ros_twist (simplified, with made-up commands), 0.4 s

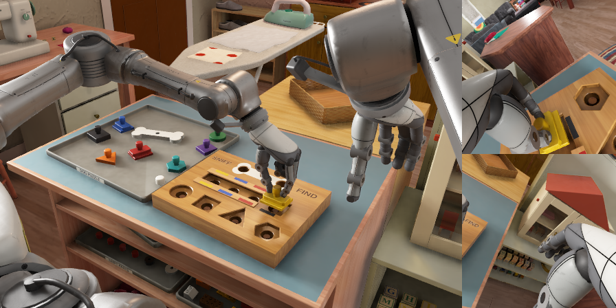R 528 -322 291, 0 0 -100, 100 0 0, 104, tips 9 -10 133, 25 112 135, 7 113 135, -11 113 131. L 637 -73 86, 1 -5 -100, -25 97 -5, 7, tips 16 -34 134, 17 -66 135, 7 -48 71, -11 -45 63. Camera 33 -536 611, 61 61 -50, 71 -70 1

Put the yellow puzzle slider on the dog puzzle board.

right_twist: {linear: {x: 0.000, y: 0.000, z: 0.000}, angular: {x: 0.00, y: 0.00, z: 0.00}}
right_gripper: {position: 0.104}
right_thumb: {thumb_x: 0.000, thumb_y: 0.000, thumb_z: 0.000}
right_index: {index_x: 0.000, index_y: 0.000, index_z: 0.000}
right_middle: {middle_x: 0.000, middle_y: 0.000, middle_z: 0.000}
right_ring: {ring_x: 0.000, ring_y: 0.000, ring_z: 0.000}
left_twist: {linear: {x: -0.002, y: 0.007, z: -0.019}, angular: {x: 0.00, y: 0.00, z: 0.00}}
left_gripper: {position: 0.000}
left_thumb: {thumb_x: 0.000, thumb_y: 0.002, thumb_z: -0.001}
left_index: {index_x: 0.000, index_y: 0.000, index_z: 0.000}
left_middle: {middle_x: 0.000, middle_y: 0.000, middle_z: 0.000}
left_ring: {ring_x: 0.000, ring_y: 0.000, ring_z: 0.000}
